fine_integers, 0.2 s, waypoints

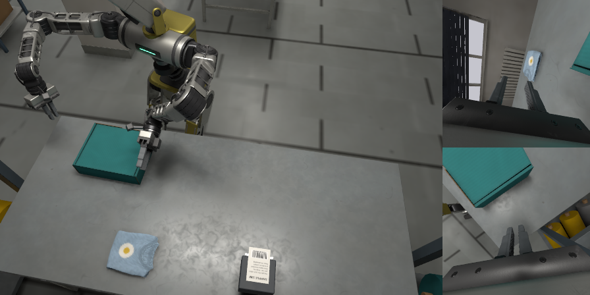R 454 -278 193, 15 17 -97, 99 -8 14, 11. L 475 183 190, 92 26 -28, -27 -7 -96, 38. Base. Camera 837 712 1207, -47 -25 -84, -47 88 0
45401,-27780,19259,-22641,-21230,-3498,1083,47510,18294,18966,-15546,11848,-8841,3760,0,0,0

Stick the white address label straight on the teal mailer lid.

45403,-27781,19266,-22644,-21231,-3496,1083,47013,20868,18916,-15547,11848,-8844,3460,0,1,-1
